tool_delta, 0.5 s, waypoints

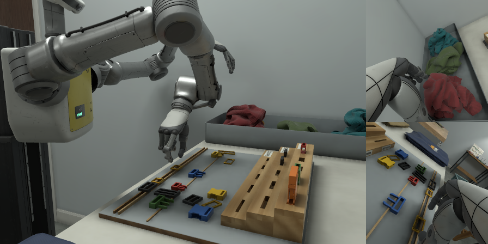R -21 280 860, -2 100 -5, -46 -5 -89, 31, tips 14 18 123, 16 83 124, 7 47 80, -10 43 72. L 142 35 1309, 0 100 0, -100 0 3, 104, tips 9 10 133, 25 -112 135, 6 -113 135, -11 -113 131. Base. Camera 329, 0 19 98, 100 0 0

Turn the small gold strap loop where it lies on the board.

R499497525501499500501t500499500i500500500m500500500r500500500 L500500500500500500500
